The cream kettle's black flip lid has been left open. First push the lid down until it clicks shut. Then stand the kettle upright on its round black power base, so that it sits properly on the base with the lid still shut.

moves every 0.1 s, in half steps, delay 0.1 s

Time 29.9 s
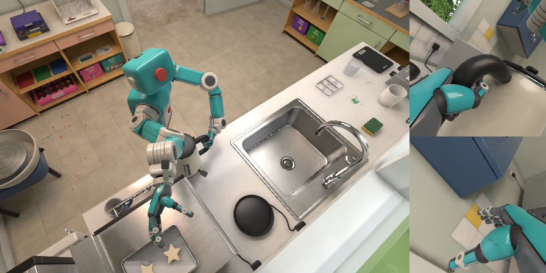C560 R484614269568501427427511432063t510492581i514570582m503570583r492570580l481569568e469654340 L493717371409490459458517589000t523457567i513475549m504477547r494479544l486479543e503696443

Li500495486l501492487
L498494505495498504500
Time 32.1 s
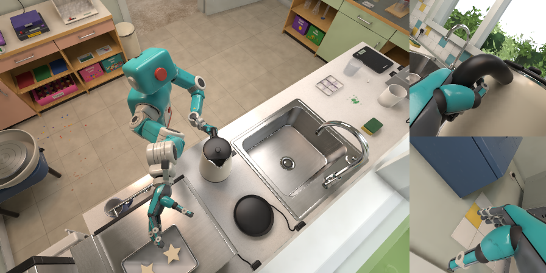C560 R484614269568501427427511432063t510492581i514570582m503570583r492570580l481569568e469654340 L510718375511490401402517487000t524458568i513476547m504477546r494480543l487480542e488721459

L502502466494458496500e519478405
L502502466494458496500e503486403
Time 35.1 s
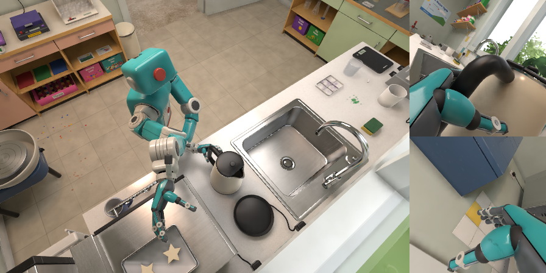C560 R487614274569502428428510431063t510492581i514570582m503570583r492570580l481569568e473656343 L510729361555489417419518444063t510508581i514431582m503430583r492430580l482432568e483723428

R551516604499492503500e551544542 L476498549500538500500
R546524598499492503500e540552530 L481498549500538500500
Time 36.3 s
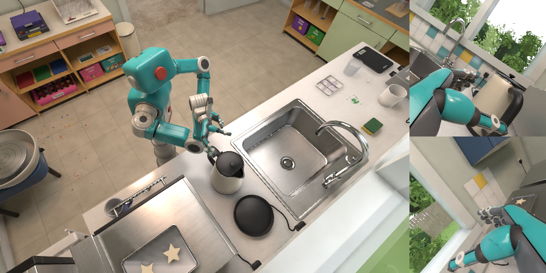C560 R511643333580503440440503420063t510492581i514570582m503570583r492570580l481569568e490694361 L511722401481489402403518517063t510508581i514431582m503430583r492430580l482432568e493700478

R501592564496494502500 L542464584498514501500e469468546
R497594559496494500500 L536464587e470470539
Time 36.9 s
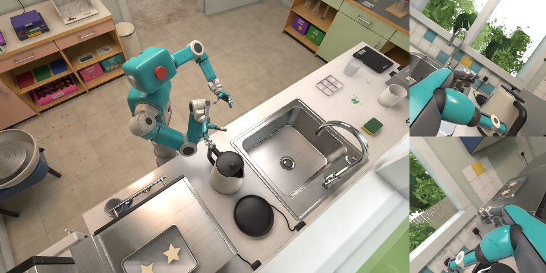C560 R512672353584500446446498416063t510492581i514570582m503570583r492570580l481569568e478720369 L522714424471489405405518527063t510508581i514431582m503430583r492430580l482432568e485690490

R485604543493494499500
R483604539493494499500
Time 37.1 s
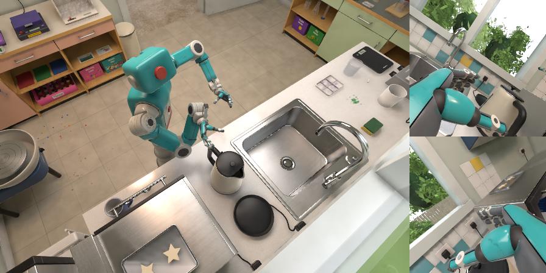C560 R511683358585500448448497415063t510492581i514570582m503570583r492570580l481569568e470727370 L522714424471489405405517527063t510508581i514431582m503430583r492430580l482432568e485690489

R479604536494496501500
R479606534493496499500
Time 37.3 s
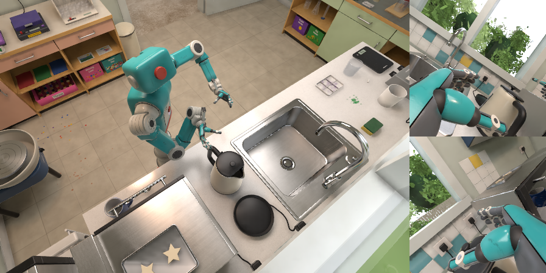C560 R509694362586498450450494414063t510492581i514570582m503570583r492570580l481569568e461732370 L522714424471489405405518527063t510508581i514431582m503430583r492430580l482432568e485690490

R478604528491496500500
R478598524491496500500e442514503
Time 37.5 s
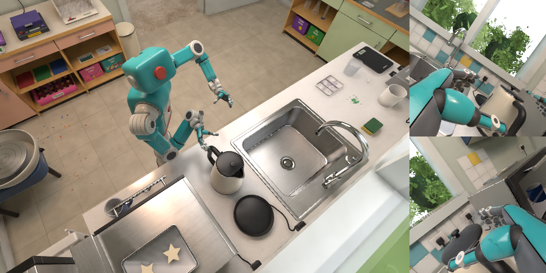C560 R507705366587496451451492413063t510492581i514570582m503570583r492570580l481569568e453735370 L522714424471489405405518527063t510508581i514431582m503430583r492430580l482432568e486690489

R477592517493496499500e452510507
R477584513495498498500
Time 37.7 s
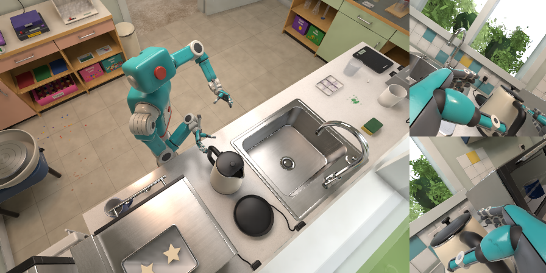C560 R505716369588494452452489413063t510492581i514570582m503570583r492570580l481569568e447737370 L522714424471489405405518527063t510508581i514431582m503430583r492430580l482432568e486690489

R482562509496498500500
R490530502
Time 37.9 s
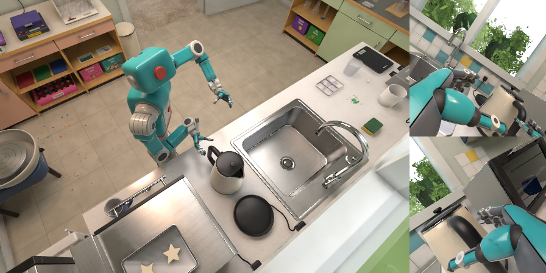C560 R503725371588492453453487413063t510492581i514570582m503570583r492570580l481569568e443738370 L522714424471489405405518527063t510508581i514431582m503430583r492430580l482432568e486690489

R496506497500500500500
R498498496
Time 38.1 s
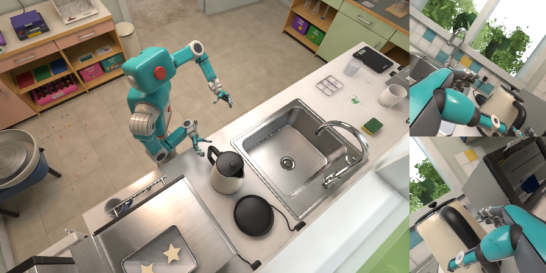C560 R502728371589492454454486413063t510492581i514570582m503570583r492570580l481569568e441738370 L522714424471489405405518527063t510508581i514431582m503430583r492430580l482432568e486690489

hold
hold
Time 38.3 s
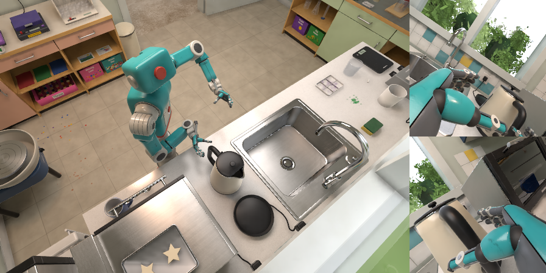C560 R502728371588492454453486413063t510492581i514570582m503570583r492570580l481569568e441738370 L522714424471489405405518527063t510508581i514431582m503430583r492430580l482432568e486690489

hold
L498498496
R499498494 L499500494
R500498491
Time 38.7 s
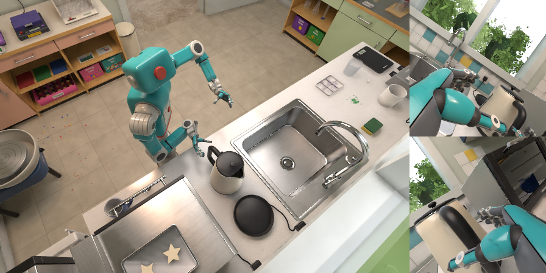C560 R502728371588492454453486413063t510492581i514570582m503570583r492570580l481569568e441738370 L522714424471489405405518527063t510508581i514431582m503430583r492430580l482432568e486690489

hold
hold
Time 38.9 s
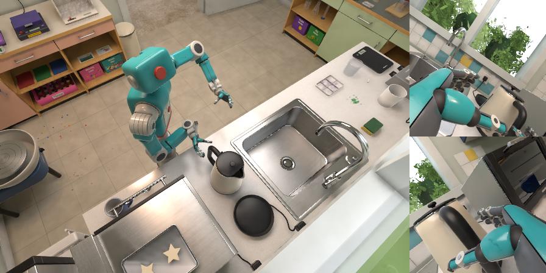C560 R503728370588492454453486413063t510492581i514570582m503570583r492570580l481569568e442738370 L522714424471489405405518527063t510508581i514431582m503430583r492430580l482432568e486690489

hold
R513500490t500505501i500495501m500495500r500495500l500496502
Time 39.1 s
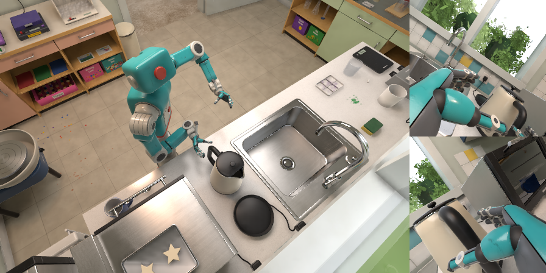C560 R503728370588492454453486413063t510492581i514570582m503570583r492570580l481569568e442738370 L522714424471489405405518527063t510508581i514431582m503430583r492430580l482432568e486690489

R529498482t500511501i500489501m500489500r500489500l500492504
R536498478t500513500i500487500m500488500r500488500l500492504
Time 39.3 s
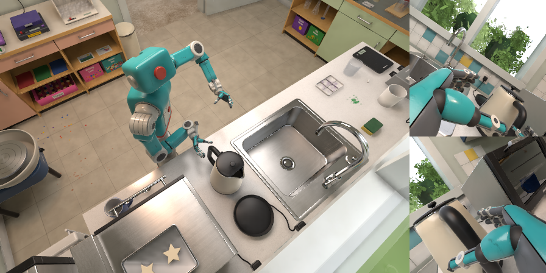C560 R504728370588492454453486413063t510493582i514568583m503569583r492569580l481568568e442738370 L522714424471489405405518527063t510508581i514431582m503430583r492430580l482432568e486690489

R536498478t500511500i500490500m500488500r500488500l500491502
R535500477t500510500i500490500m500488500r500488500l500489501
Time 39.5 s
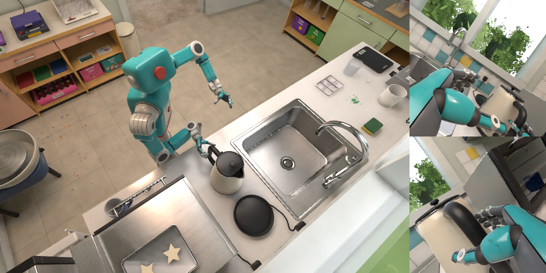C560 R508728368588492454453486413047t510502582i514559583m503560583r492560580l481562571e445737369 L522714424471489405405518527063t510508581i514431582m503430583r492430580l482432568e486690489

R534500478t500513500i500489500m500488500r500488500l500488500
R520498486t500505500i500495500m500496500r500495500l500494500
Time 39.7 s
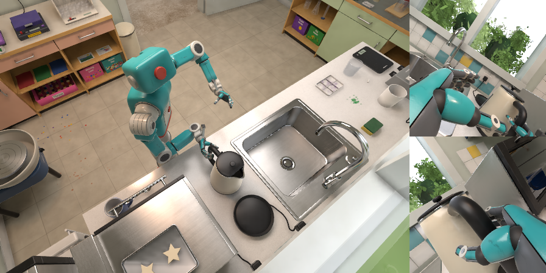C560 R512728365588492454453486413035t510508582i514553583m503553583r492553580l482555572e448737369 L522714424471489405405518527063t510508581i514431582m503430583r492430580l482432568e486690489

R506498495t501517496i500492498m500496499r500495500l500494500
Rt500504500i500496500m500496500r500496500l500496500
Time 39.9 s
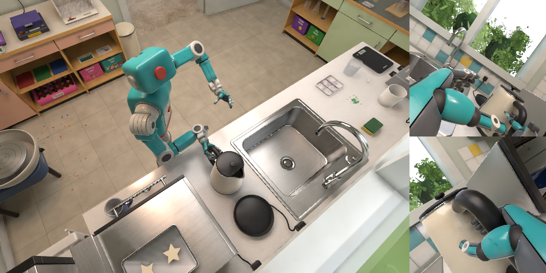C560 R515728364588492454453486413022t510515582i514547583m503547583r492547580l481549572e450736369 L522714424471489405405518527063t510508581i514431582m503430583r492430580l482432568e486690489

Rt502517494i500489497m500494498
Rt500497501i500499500m500497500
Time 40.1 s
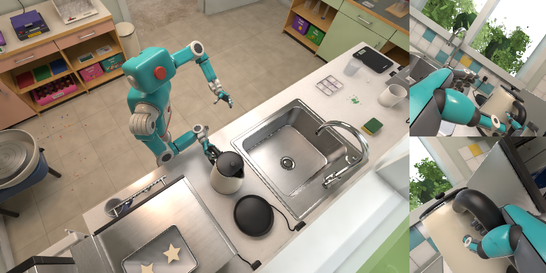C560 R515728364588492454453486413012t510522581i514543582m503545582r492544580l481546572e450736369 L522714424471489405405518527063t510508581i514431582m503430583r492430580l482432568e486690489

Rt502496502i500505501m500500501
Rt517502500i501519502m500508502r500504501
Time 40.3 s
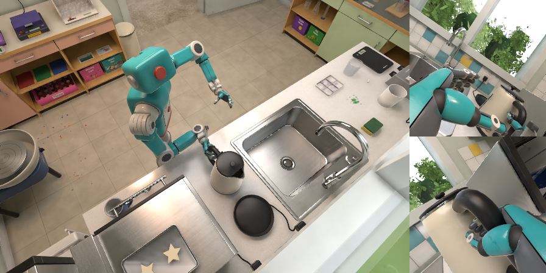C560 R515728364588492454453486413003t511527579i514538581m503542582r492543580l481545572e450736369 L522714424471489405405518527063t510508581i514431582m503430583r492430580l482432568e486690489

Rt530518491i502536495m500529503r499518502l498506500
Rt529531479i503541487m500548492r497536496l495518497
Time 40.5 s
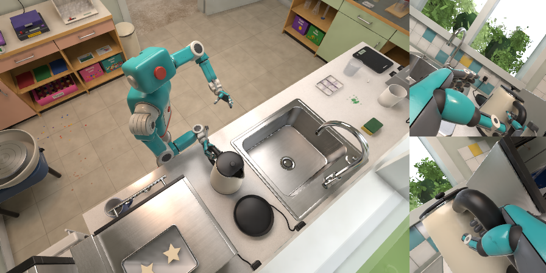C560 R515728364588492454453486413013t516523582i514547583m503545583r492544581l481545572e450736369 L522714424471489405405518527063t510508581i514431582m503430583r492430580l482432568e486690489

Rt513536472i502532484m500544486r497542487l493527491
Rt497531475r498532484l493528485
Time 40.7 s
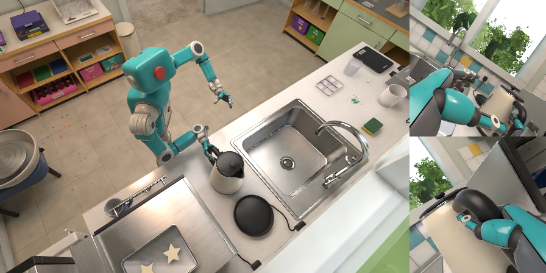C560 R515728364588492454453486413027t541537574i516575579m503572585r491562582l479552572e450736369 L522714424471489405405518527063t510508581i514431582m503430583r492430580l482432568e486690489

Rt489530477i501507494m500510492r499514490l497518488
Rt489523485i500498502m500502498r500503497
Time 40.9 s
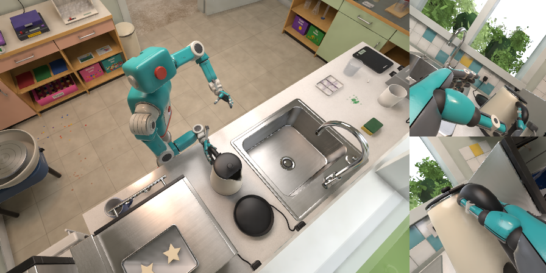C560 R515728364589493454454485413039t551544565i517590569m503595573r489589571l474572564e450736369 L522714424471489405405518527063t510508581i514431582m503430583r492430580l482432568e486690489

Rt490513495i499471513m500484510r500496503l501501499
Rt483510501i497442502m501447509r502465512l502485510
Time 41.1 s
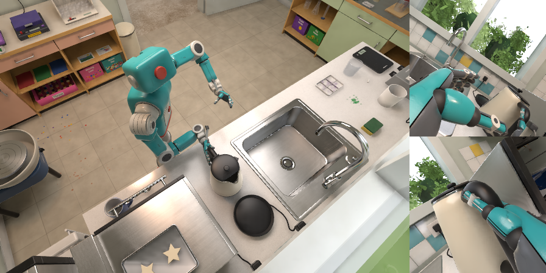C560 R515728364589493454454485413039t555547559i517593566m502598571r488592568l473580558e450736369 L522714424471489405405518527063t510508581i514431582m503430583r492430580l482432568e486690489

Rt474503507i498442475m501432482r504437496l508456507
Rt471500505i499466464m501452462r505442469l511448484
